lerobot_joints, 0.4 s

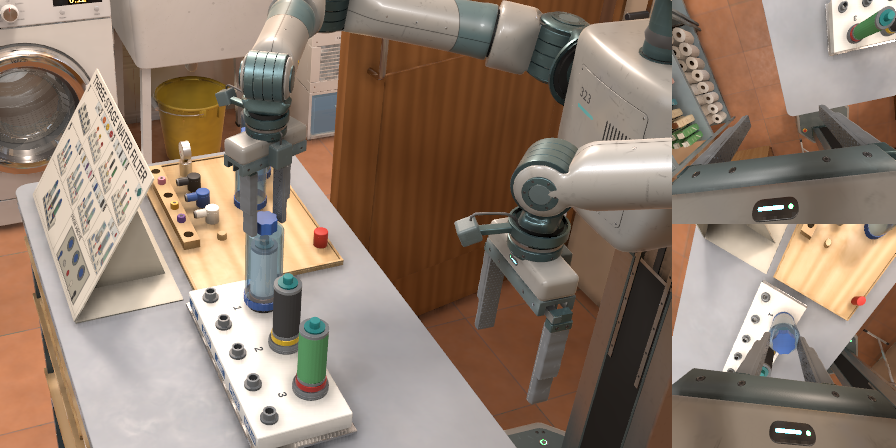R joints 98 29 -93 93 -83 91 -51, 641 -135 213, -1 0 -100, -92 -40 1, 51. L joints -24 130 28 122 -59 70 -136, 468 354 306, 0 0 -100, 0 -100 0, 128. Torso joints 759. Base. Camera 1021 1113 1110, -31 -76 -57, -94 34 6
{"right_j1.pos": 97.8, "right_j2.pos": 29.4, "right_j3.pos": -92.8, "right_j4.pos": 92.5, "right_j5.pos": -83.0, "right_j6.pos": 90.8, "right_j7.pos": -50.7, "right_grip.pos": 39, "left_j1.pos": -23.8, "left_j2.pos": 130.0, "left_j3.pos": 27.5, "left_j4.pos": 121.9, "left_j5.pos": -59.2, "left_j6.pos": 70.0, "left_j7.pos": -135.7, "left_grip.pos": 100, "t1.pos": 759.4, "forward.pos": 0.0, "left.pos": 0.0, "turn_left.pos": 0.0}

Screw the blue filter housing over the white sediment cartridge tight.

{"right_j1.pos": 96.6, "right_j2.pos": 29.6, "right_j3.pos": -91.2, "right_j4.pos": 92.8, "right_j5.pos": -84.1, "right_j6.pos": 91.6, "right_j7.pos": -102.7, "right_grip.pos": 8, "left_j1.pos": -23.9, "left_j2.pos": 130.0, "left_j3.pos": 27.5, "left_j4.pos": 122.0, "left_j5.pos": -59.4, "left_j6.pos": 69.9, "left_j7.pos": -135.6, "left_grip.pos": 100, "t1.pos": 760.7, "forward.pos": 0.0, "left.pos": -0.1, "turn_left.pos": 0.0}
